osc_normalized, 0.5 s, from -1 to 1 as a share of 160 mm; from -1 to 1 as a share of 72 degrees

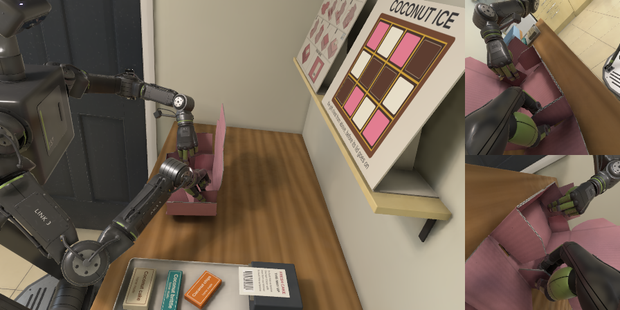R 519 -38 46, 51 1 -86, 1 100 2, 0, tips 14 40 124, 23 52 124, 6 51 124, -10 43 56, -22 42 51. L 465 187 42, 15 -1 -99, 3 100 0, 0, tips 14 -38 124, 24 -50 125, 8 -50 125, -10 -42 56, -22 -42 51. Base. Camera 446 -849 706, 16 84 -51, 99 -13 10

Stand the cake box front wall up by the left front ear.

[0.002, 0.001, -0.001, 0.000, 0.000, 0.000, 0.99, 0.000, 0.000, 0.000, 0.000, 0.000, 0.000, 0.000, 0.000, 0.000, 0.000, 0.000, 0.000, 0.000, 0.000, 0.000, 0.036, 0.000, -0.059, -0.003, -0.064, 0.001, 0.99, 0.000, 0.000, 0.000, 0.000, 0.000, 0.000, 0.000, 0.000, 0.000, 0.000, 0.000, 0.000, 0.000, 0.000, 0.000, 0.000, 0.000, 0.000]
